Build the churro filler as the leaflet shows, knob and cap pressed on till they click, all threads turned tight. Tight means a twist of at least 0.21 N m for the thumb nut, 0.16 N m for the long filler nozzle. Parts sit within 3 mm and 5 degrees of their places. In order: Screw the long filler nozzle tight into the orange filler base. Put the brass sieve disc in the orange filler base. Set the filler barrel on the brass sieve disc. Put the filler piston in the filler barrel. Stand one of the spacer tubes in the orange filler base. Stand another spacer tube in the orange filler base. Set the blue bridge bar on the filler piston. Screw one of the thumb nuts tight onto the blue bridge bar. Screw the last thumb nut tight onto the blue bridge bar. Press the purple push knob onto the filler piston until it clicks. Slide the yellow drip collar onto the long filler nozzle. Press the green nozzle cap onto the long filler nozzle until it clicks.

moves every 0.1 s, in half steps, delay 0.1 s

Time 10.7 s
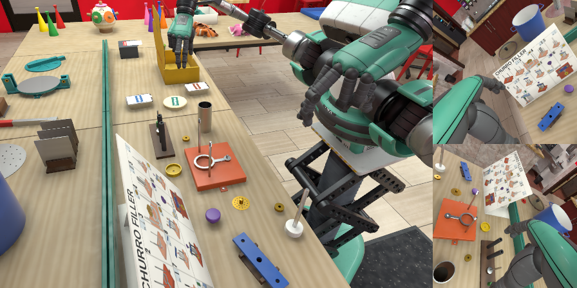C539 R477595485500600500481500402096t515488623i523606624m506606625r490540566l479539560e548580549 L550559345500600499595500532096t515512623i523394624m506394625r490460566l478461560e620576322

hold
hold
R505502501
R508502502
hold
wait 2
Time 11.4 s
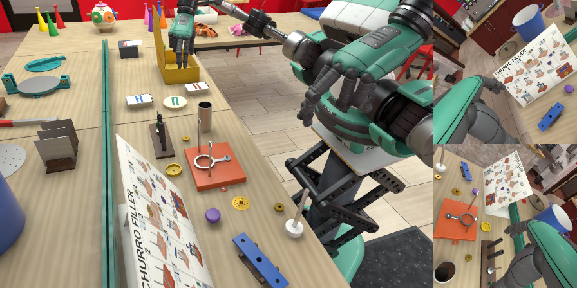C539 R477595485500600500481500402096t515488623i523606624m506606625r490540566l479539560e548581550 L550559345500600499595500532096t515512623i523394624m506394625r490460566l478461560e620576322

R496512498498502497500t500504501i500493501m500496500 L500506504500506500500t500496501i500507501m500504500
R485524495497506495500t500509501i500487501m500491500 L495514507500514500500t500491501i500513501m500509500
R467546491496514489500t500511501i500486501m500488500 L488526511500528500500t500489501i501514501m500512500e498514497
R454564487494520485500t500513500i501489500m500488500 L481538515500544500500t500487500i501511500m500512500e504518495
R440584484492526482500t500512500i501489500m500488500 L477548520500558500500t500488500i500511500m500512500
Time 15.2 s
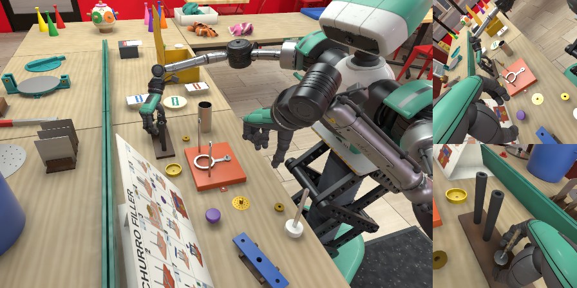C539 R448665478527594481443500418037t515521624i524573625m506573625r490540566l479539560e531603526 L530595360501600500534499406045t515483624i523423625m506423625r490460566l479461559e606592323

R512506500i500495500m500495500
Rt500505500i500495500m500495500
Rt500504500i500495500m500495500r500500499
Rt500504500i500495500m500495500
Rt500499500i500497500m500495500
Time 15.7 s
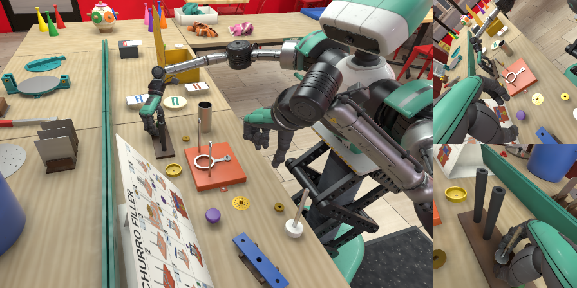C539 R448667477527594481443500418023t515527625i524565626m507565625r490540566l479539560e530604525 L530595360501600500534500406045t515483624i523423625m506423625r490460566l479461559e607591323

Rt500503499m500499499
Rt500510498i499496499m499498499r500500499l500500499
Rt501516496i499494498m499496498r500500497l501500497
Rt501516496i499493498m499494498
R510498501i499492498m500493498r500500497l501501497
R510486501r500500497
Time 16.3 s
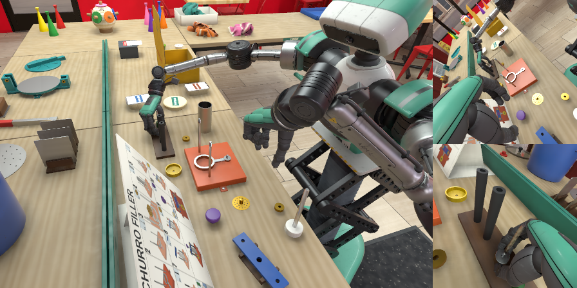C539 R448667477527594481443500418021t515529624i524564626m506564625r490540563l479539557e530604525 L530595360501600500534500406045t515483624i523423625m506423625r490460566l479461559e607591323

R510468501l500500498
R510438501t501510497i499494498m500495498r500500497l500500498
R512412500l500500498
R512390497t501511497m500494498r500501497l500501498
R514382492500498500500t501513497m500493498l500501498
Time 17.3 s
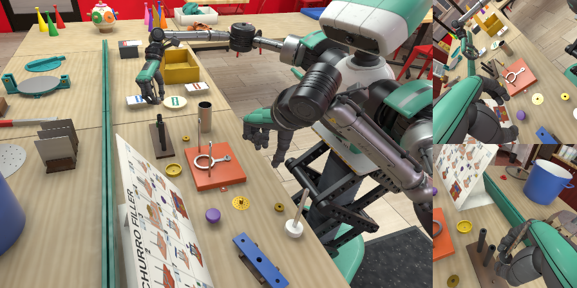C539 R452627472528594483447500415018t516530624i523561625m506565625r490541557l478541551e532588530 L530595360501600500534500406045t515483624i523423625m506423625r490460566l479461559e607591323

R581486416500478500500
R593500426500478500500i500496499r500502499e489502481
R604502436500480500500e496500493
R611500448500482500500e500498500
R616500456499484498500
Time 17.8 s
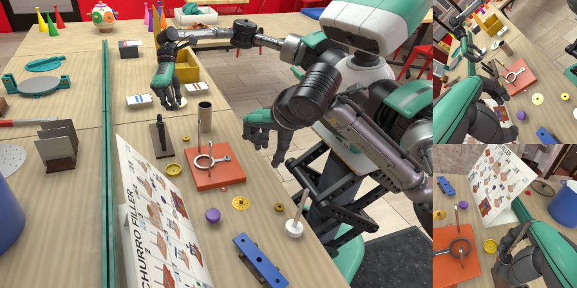C539 R472622452530595489464500407018t516530624i524561625m507565625r490543556l478542551e534586533 L530595360501600500534500406045t515483624i523423625m506423625r490460566l479461559e606591323

R615506464499484498500
R616516468499486498500
R608536470499486498500 L503502501
R598558474499488498500e496518498
R579584480499490498500e492522491
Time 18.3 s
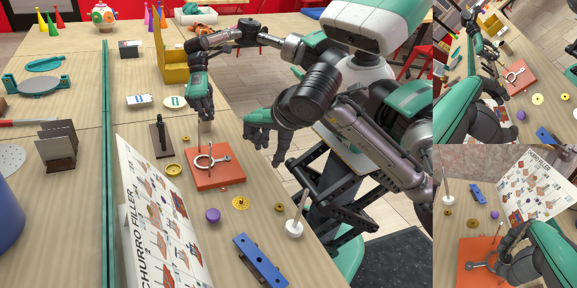C539 R501625441531595493477500403018t516530624i524561625m507565625r490543556l478542551e539587540 L530595360501600500534500406045t515483624i523423625m506423625r490460566l479461559e607591323

R558600488500494500500e488530486
R535606493500496500500e485536481
R521600497e483538478
R511572498t500512497m499490496e484528477
R507548500e483520478
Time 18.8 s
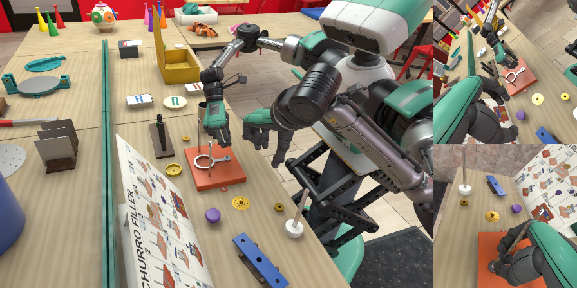C539 R513649438532595494482500402018t516530624i524561625m507565625r490543556l478542551e539593542 L530595360501600500534500406045t515483624i523423625m506423625r490460566l479461559e607591323

R503520501
hold
R501498502
hold
hold
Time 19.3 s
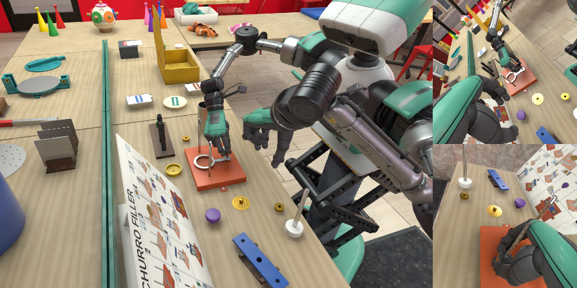C539 R514655437532595494482500402018t516530624i524561625m506565625r490543556l478542551e539595541 L530595360501600500534500406045t515483624i523423625m506423625r490460566l479461559e606591323

hold
R505502501497500502500
R505506501494500501500
R510510501489500504500
R512512500485500506500
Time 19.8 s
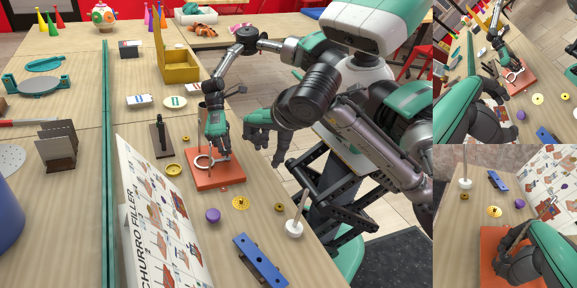C539 R514656438531595492482498402018t516530624i524561625m506565625r490543556l478542551e539596542 L530595360501600500534500406045t515483624i523423625m506423625r490460566l479461559e606591323

R512512500487500505500t499513496i499497499
R507508500493500504500
R505510501497500502500
R504512502
R504514502
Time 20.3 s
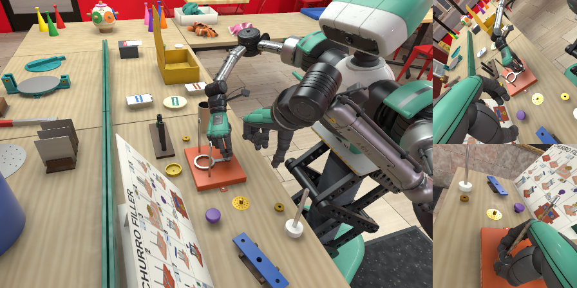C539 R515658437528595484483489402018t515530624i523561625m506565625r490543556l478542551e542598545 L530595360501600500534500406045t515483624i523423625m506423625r490460566l479461559e606591323

R503512501
R504510500
hold
hold
R504502502500524500500
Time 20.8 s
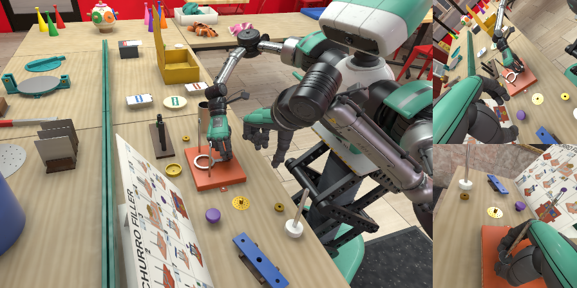C539 R515661437528595484483488402018t515530624i523561625m506565625r490543556l478542551e542599545 L530595360501600500534500406045t515483624i523423625m506423625r490460566l479461559e606591323

R504502502503548501500
R505502501501560502500
R505502501500558500500
R505504501500556500500
R507504500500558500500e499528494
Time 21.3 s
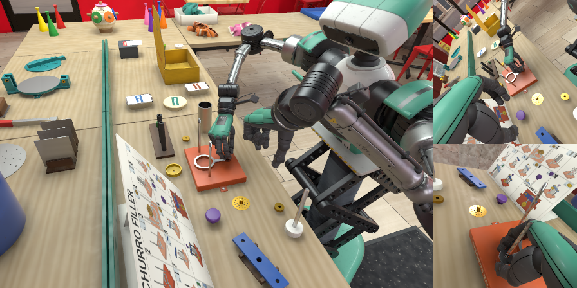C539 R515661437520595475449489415018t515530624i523561625m506565625r490543556l478542551e546597549 L530595360501600500534500406045t515483624i523423625m506423625r490460566l479461559e606591323

R507504500500564500500
R504504500500572500500
R504504500501578502500
R503504498501590502500e443538429
R503502498500604500500t501511497m500488495
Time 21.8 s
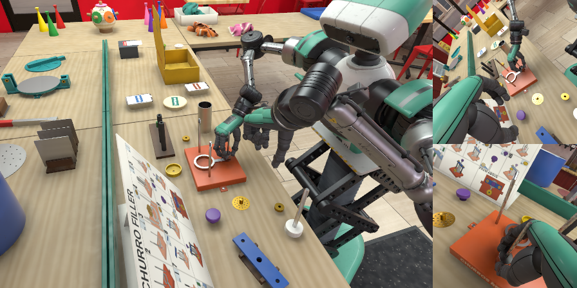C539 R515661436503595468410489457018t514531624i523561625m506566625r490543556l478542551e546604548 L530595360501600500534500406045t515483624i523423625m506423625r490460566l479461559e607591323

R501502497500616500500e420554357
R501502497503622501500
R502502496504610500500e448528341
R505502497503584498500t500514496i500499499m499491496e454452367
R503502498503556501500t500508498i500499500m499495498e462414406
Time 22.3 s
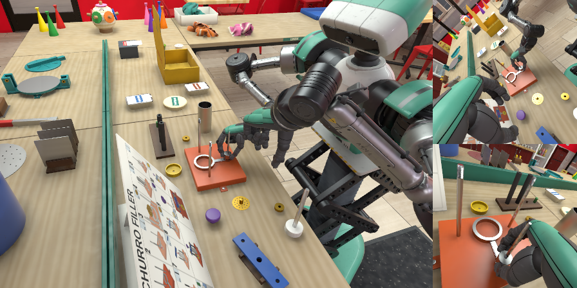C539 R514661436476595478414489550018t515529624i523560625m507564625r490543556l478542551e530615516 L530595360501600500534499406045t515483624i523423625m506423625r490460566l479461559e606591323

R501502502503528501500t501500500i500499500m500498500
R502502503502498499500t501498500i499500500m501500500e496472493
R502502503501468497500t501498500i500501500m501501500
R502502503500440496500t500498500i500503500m500501499
R503502505497410495500t500497500i500503500m500502499e526460614
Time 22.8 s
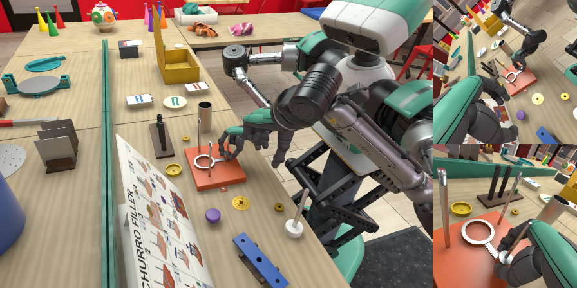C539 R514661436473595483423489563022t515527624i523561625m507566625r490543556l478542551e525602508 L530595360501600500534500406045t515483624i523423625m506423625r490460566l479461559e607591323

R505502504497390495500t500495500i500507500m499505500r500499502l500499501
R505500504498380492500i500507500r500498506l501498505
R503500505499386494500t500498500r500498504l500499503e569472620
R502498503497400495500r500497504l501499505
R501500502499414494500r500498504l501499504e523464528
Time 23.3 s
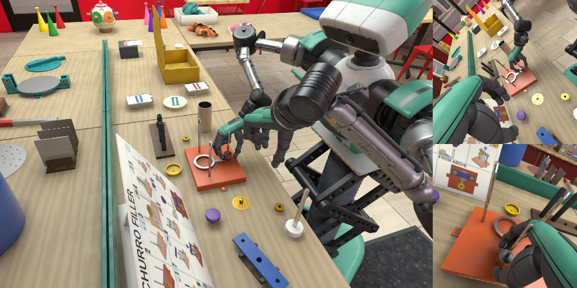C539 R515661436502595470403495477033t515522624i523570625m506571625r490541560l478540555e538594540 L530595360501600500534500406045t515483624i523423625m506423625r490460566l479461559e607591323

R500500500499424494500
R498498501498436497500l500500502
R499500503499444498500r500500502
R499500503502448499500l500500501
R500500500502448499500t500501500m500498500r500501502e471520466
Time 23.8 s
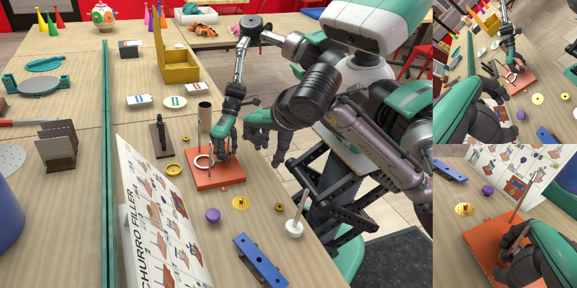C539 R516661437524595478436498423034t515522624i523570625m506571625r490539564l478539559e542586545 L530595360501600500534500406045t515483624i523423625m506423625r490460566l479461559e607591323

R503500498501444497500t500504500i500497500m500495500r500501501
R506502499501444497500
R506500499499460498500t500504500i500497500m500495500
R507500500500486500500t500503500i500497500m500501500
R505500501500518500500t500503501i500497501
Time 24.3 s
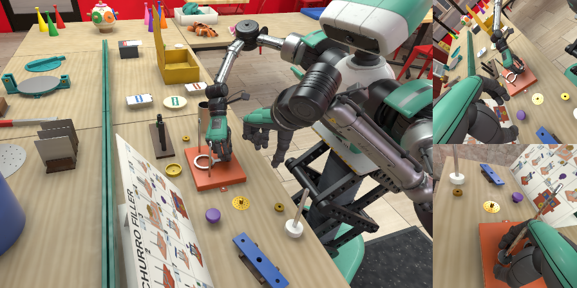C539 R515661437532595492475500403026t515526624i523567625m506567625r490540566l479539559e538590540 L530595360501600500534500406045t515483624i523423625m506423625r490460566l479461559e607591323

R505502504503544501500t500499501i500497501
R505502504503556501500t500498500i500496500
R506502503500558500500i500494500
R505502501500560500500t500503500i500499500e499510498
R505502501500562500500t500509498i500497499m500497499r500500499l500500499
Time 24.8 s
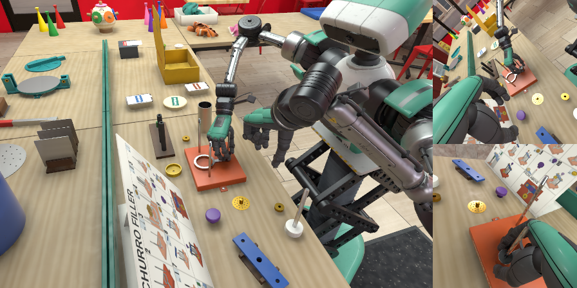C539 R515661437527595482445500417025t515526625i524563626m506569625r490540566l479539559e541586544 L530595360501600500534500406045t515483624i523423625m506423625r490460566l479461559e607591323

R505504501500568500500t501514497i499495498m500494498r500500497l500500497
R504502500500574500500t501514496i499493498m500493498l501500497
R502500499501580502500t501511497i499494498m500494498r500500497
R502500499501594502500t501511497r500500497l501501498e447516431
R501500502500610500500l501501498
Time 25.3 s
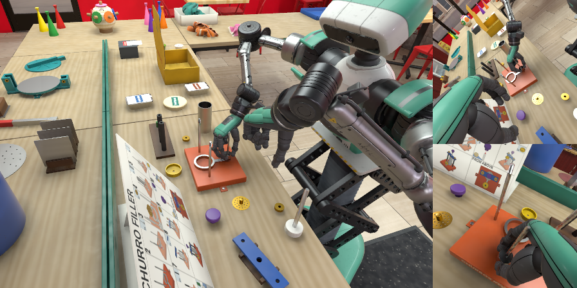C539 R515661436512595470407501464018t515531624i524561625m507567625r490540563l479539557e541593544 L530595360501600500534500406045t515483624i523423625m506423625r490460566l479461559e607591323

R501500502500620500500r500500497l500500498e428518371
R501500502501618502500t502512496r500500497l500500498
R501498502504600502500e459526376
R501498502503574501500t502513496r500501497l500501498
R501498502503542501500
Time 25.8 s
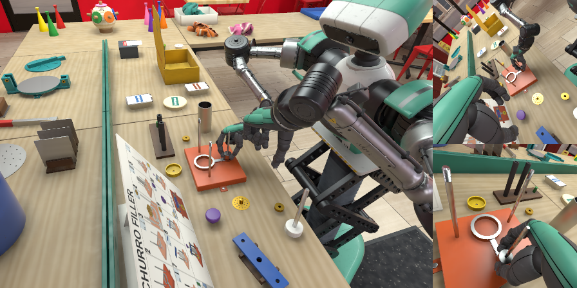C539 R514661436482594472417500556018t515531624i524560625m507567625r490540559l479540553e527599516 L530595360501600500534500406045t515483624i523423625m506423625r490460566l479461559e607591323

R502500503500518500500
R500500504500504500500r499501499l500501499
hold
Rt501510497i499497499m499496499
Rt501504499i500499499m500499499r501500500
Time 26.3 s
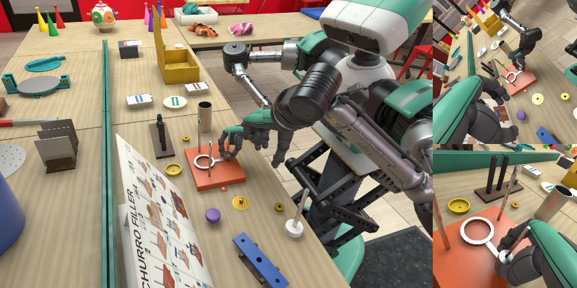C539 R514661436477594477429500571018t515531624i524560625m507567625r490542556l478542551e525601510 L530595360501600500534500406045t515483624i523423625m506423625r490460566l479461559e607591323

R500498504500496500500t500499500i500501500m500501500l500499501
R502498503500478500500t500499500i500501500
R505500504500456500500t500499500i500502500m500502500
R505502504500424500500t500499500i500503500m500503500e520470583
R502502503502398499500t500496500i500506500m500505500r500499501
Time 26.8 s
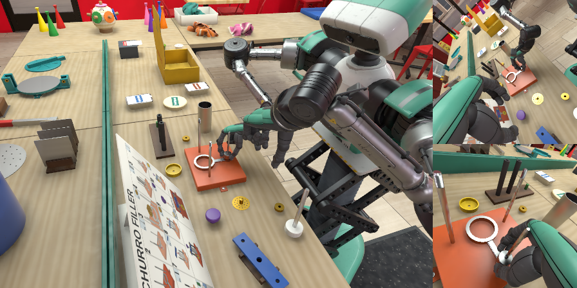C539 R514661436482594472416500554023t515528624i524562625m506568624r491541557l478541552e526599514 L530595360501600500534500406045t515483624i523423625m506423625r490460566l479461559e607591323

R502502503501384497500t500495500i500507501m500503501r499500503l501498502
R504500502499382498500i500506501m500501501r499499504l501498503e563480614
R504500502497392499500m500499500r499499507l501499505
R502500503498406501500m500499500e530470540
R502502503497416499500r500500504l500500503
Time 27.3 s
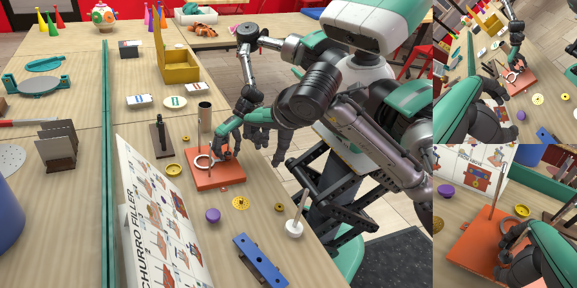C539 R515661436513595471407501462033t515523624i524570626m506571625r490540563l479539556e539593542 L530595360501600500534500406045t515483624i523423625m506423625r490460566l479461559e607591323

R501500502497426499500l500500502
R500498500496436500500r500500501
R500498500497440499500r500500501
R500500500498442501500t500502500i500496500m500497500e474520471
R503500498498440501500t500505500i500494500m500495500
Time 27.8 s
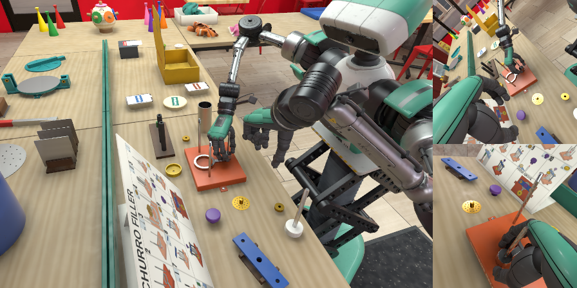C539 R515661437528595483446501416033t515523624i524570626m506571625r490540566l478539559e542587544 L530595360501600500534500406045t515483624i523423625m506423625r490460566l479461559e607591323

R507502500497444499500i500493499m500495500
R506498499497462499500t500504500i500493499m500495500
R507500500500488500500t500504500i500494500m500501500
R506500503500520500500t500499500
R505502504503546501500t500501500i500501500m500498499
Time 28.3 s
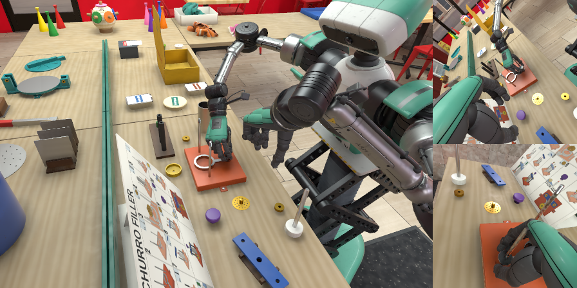C539 R515661437532594491473500404022t515527625i524561626m506567626r490540566l479539559e538592541 L530595360501600500534500406045t515483624i523423625m506423625r490460566l479461559e606591323

R503502505503560501500t501506499i499498499m500494499r500500499
R504502502501562502500t501512497i499495498m500491498r500500497l501501498
R505502501500562500500t501514496i499493498m499491497
R505502501500564500500t501511497r500500497l501500497
R504502502500572500500t501507498i499496499m500493498r500500497l500500498
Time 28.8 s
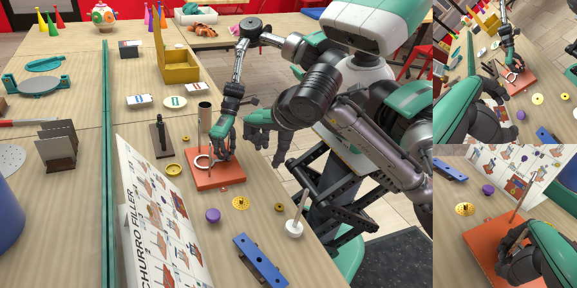C539 R515661436523595477429501429018t515530624i524560625m506566626r490540563l479540557e542589545 L530595360501600500534500406045t515483624i523423625m506423625r490460566l479461559e606591323

R504502502500580500500t501508498l500500498
R504502502500588500500t501510497i499495498m500492497r500500497l500500498
R504502502500602500500t501512497i499494498m499491497l500501498e441518418
R504502502501612502500r500501497l500501498
R504500502503618501500l500501498e431522360
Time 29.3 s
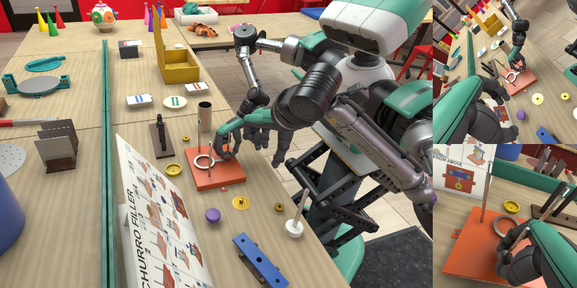C539 R515661436500594467400500500018t515530624i524560625m506566626r490540559l478540554e537594539 L530595360501600500534500406045t515483624i523423625m506423625r490460566l479461559e606591323

R504500502503610501500m500492497r500501498l500501498
R504500502503590501500
R504500502500562500500t501508498i499497499m500495498e484524428
R504498502500530500500t500501500i500499500m500499500r500500501l500499501
R504498502500500500500t500499500i500501500m500501500
